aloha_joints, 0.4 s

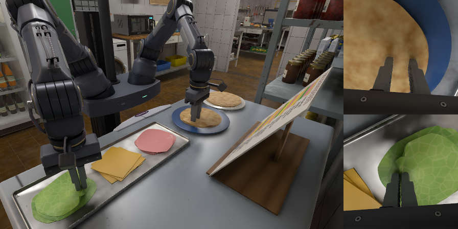R joints 28 44 4 65 -24 64 3, 541 -464 20, 0 0 -100, -32 -95 0, 2. L joints -25 58 -3 69 -18 62 39, 554 -4 31, 1 0 -100, 11 -99 0, 23. Torso joints 524. Base. Camera 920 -577 402, -57 67 -48, 75 66 4
[-0.444, 1.012, -0.058, 1.207, -0.309, 1.079, 0.689, 0.21, 0.483, 0.770, 0.075, 1.135, -0.412, 1.115, 0.053, 0.02, 0.524, 0.000, 0.000, 0.000]

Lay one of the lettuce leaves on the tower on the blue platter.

[-0.443, 0.966, -0.059, 1.216, -0.306, 1.116, 0.676, 0.21, 0.467, 0.725, 0.078, 1.119, -0.402, 1.178, 0.046, 0.05, 0.524, 0.000, 0.000, 0.000]
